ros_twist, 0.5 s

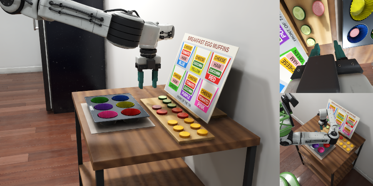R 749 194 81, -1 0 -100, -96 -28 1, 49. Base. Camera 699 -1043 442, 1 95 -31, 100 -1 0

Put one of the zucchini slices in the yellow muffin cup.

twist: {linear: {x: 0.116, y: 0.035, z: -0.036}, angular: {x: 0.00, y: 0.00, z: 0.00}}
gripper: {position: 0.049}
cmd_vel: {linear: {x: 0.000, y: 0.000}, angular: {z: 0.000}}
